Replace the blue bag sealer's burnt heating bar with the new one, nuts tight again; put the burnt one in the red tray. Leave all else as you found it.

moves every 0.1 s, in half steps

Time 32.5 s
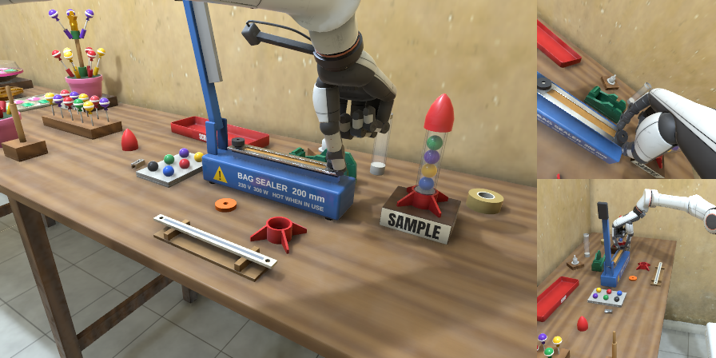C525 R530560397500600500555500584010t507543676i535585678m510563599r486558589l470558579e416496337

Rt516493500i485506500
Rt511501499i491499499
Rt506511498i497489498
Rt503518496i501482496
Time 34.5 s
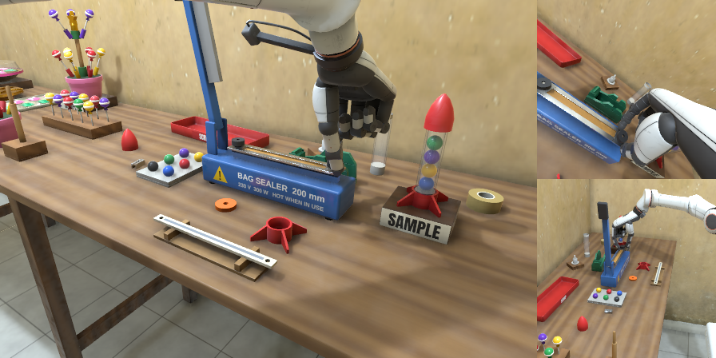C525 R530560397500600500555500584013t511541676i531587678m510563599r486558589l470558579e416496337

Rt513497499i488502499
Rt508507498i495493498
Rt503516497i500484496
Rt502519497i502482496
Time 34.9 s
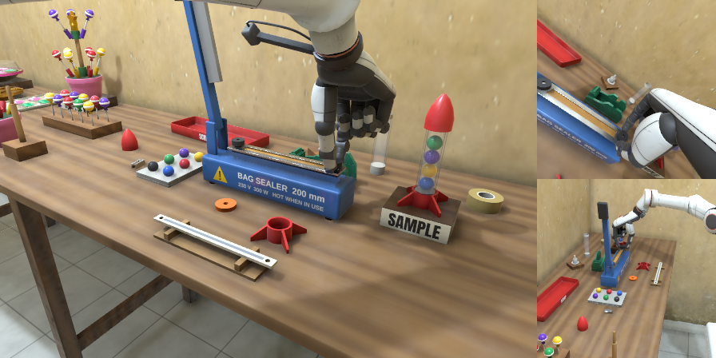C525 R530560397500600500555500584010t521542676i522585677m510563599r486558589l470558579e416496337

Rt498517496i503482495
Rt498517496
Rt497518495i505482494
Rt497519496i505482494
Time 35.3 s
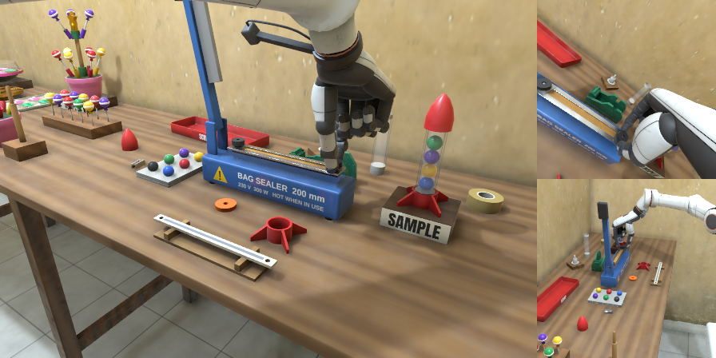C525 R529560397500600500555500584009t517543676i526584678m510563599r486558589l470558579e416496337

Rt497520496i505481494
Rt499521496i504481494
Rt500521496i502480494
Rt502521496i500480494
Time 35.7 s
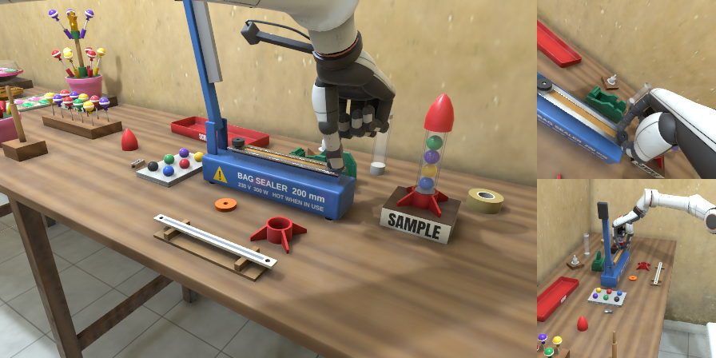C525 R529560397500600500555500584002t507548676i535579678m510563599r486558589l470558579e416496337

hold
Rt497501500i504499500
Rt496498501i505503500
Rt497496501i504504500
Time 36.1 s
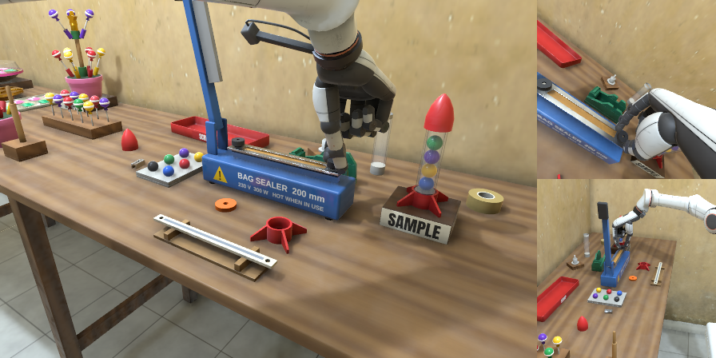C525 R529560397500600500555500584001t502549676i540579678m510563599r486558589l470558579e416496337

Rt503494500i498507500
Rt511491500i490509500
Rt517491500i485509500
Rt515494500i486504500
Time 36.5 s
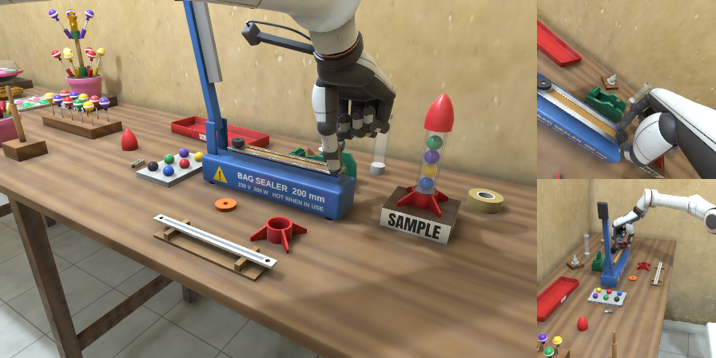C525 R530560397500600500555500584015t515540677i528589678m510563599r486558589l470558579e416496337

Rt509502499i492497499
Rt505512497i498487497
Rt502519496i501482496
Rt498518496i502482495
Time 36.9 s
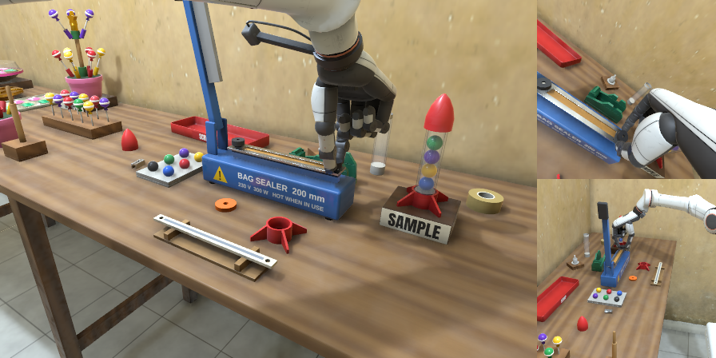C525 R530560397500600500555500584010t521542676i522585678m510563599r486558589l470558579e416496337

Ri503482495
Rt497518495i504482494
Rt498519495i505482494
Rt498520496i505482494
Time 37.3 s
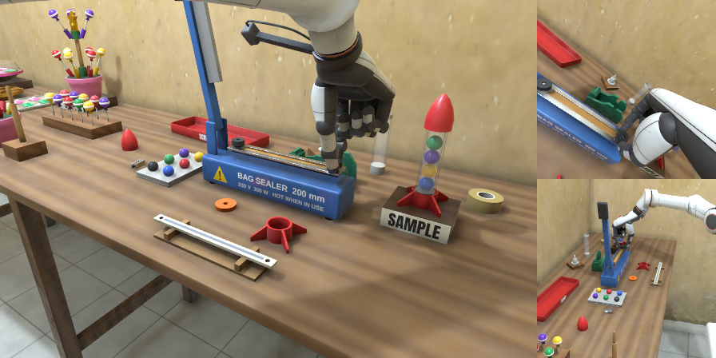C525 R529560397500600500555500584008t514543676i526584678m510563599r486558589l470558579e416496337

Rt499521496i505481494
Rt501521496i504481494
Rt503521497i502481495
Rt504520497i499482494
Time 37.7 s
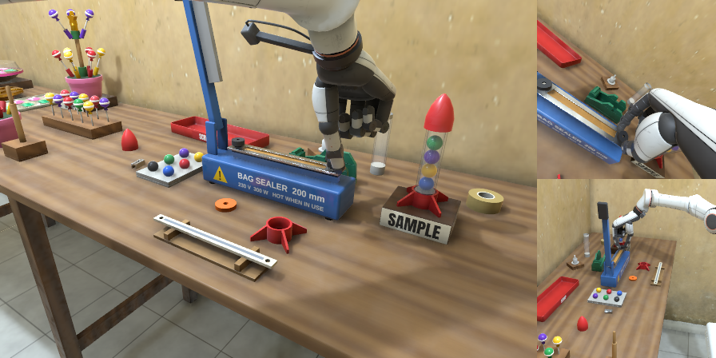C525 R529560397500600500555500584001t507549676i536578678m510563599r486558589l470558579e416496337

Rt497502500i503498500
Rt496499500i504501500
Rt495498500i504503500
Rt499495500i500505500
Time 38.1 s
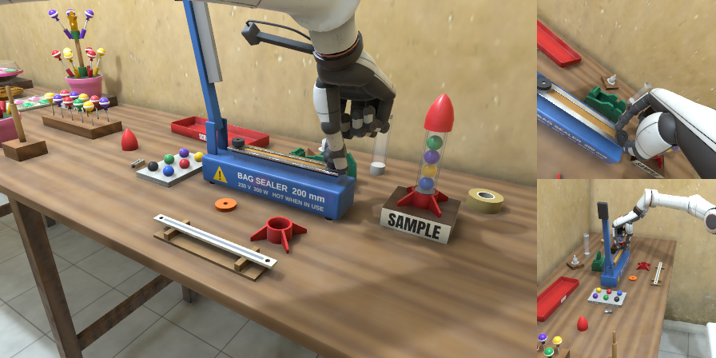C525 R530560397500600500555500584001t502548676i540579678m510563599r486558589l470558579e416496337

Rt507492500i493508500
Rt515490500i486509500
Rt517492500i485507500
Rt512499499i490501499
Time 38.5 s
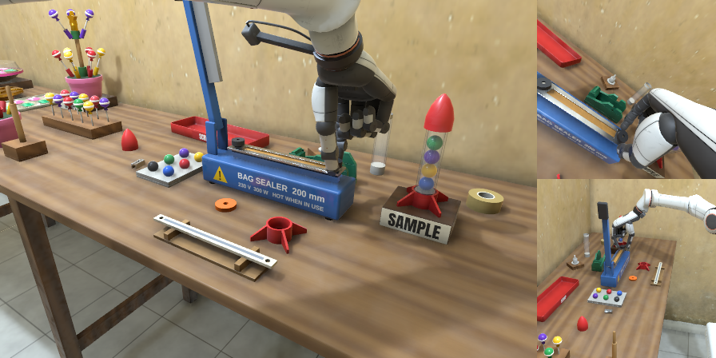C525 R530560397500600500555500584016t518538676i525589678m510563599r486558589l470558579e416496337

Rt506509498i496491498
Rt503517497i500483496
Rt502518497i502482496
Rt498517496i503482495
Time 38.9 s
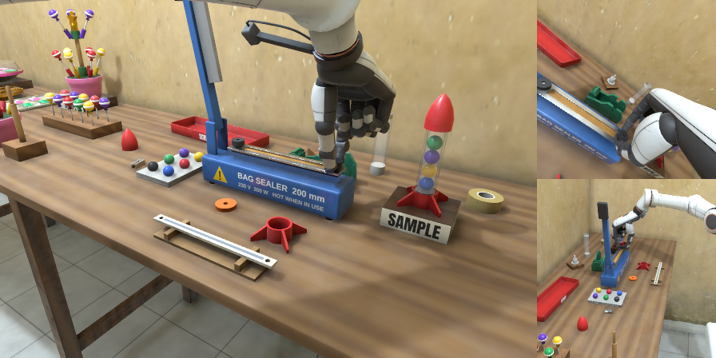C525 R530560397500600500555500584010t521543676i523585678m510563599r486558589l470558579e416496337

Rt497517496
Rt497518495i505482494
Rt498519496i505482494
Rt498520496i505481494
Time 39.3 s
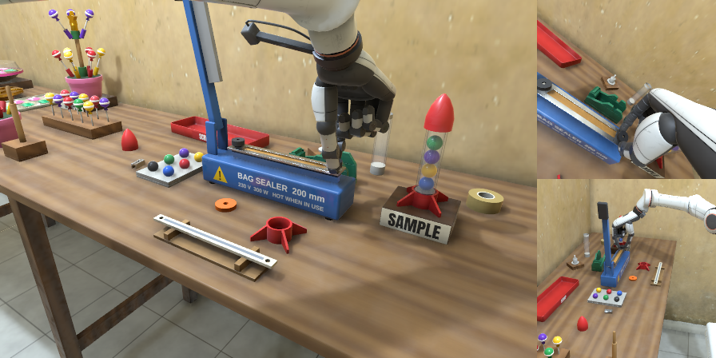C525 R529560397500600500555500584007t513544676i528583678m510563599r486558589l470558579e416496337

Rt500521496i503481494
Rt502521496i502481494
Rt504521497i500481494
Rt505520497
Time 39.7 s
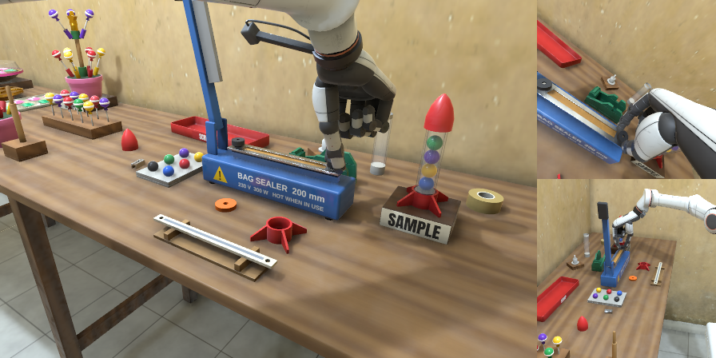C525 R529560397500600500555500584000t506550676i537578678m510563599r486558589l470558579e416496337

Rt496501500i503500500
Rt495497500i504503500
Rt497496500i502504500
Rt504492500i497507500
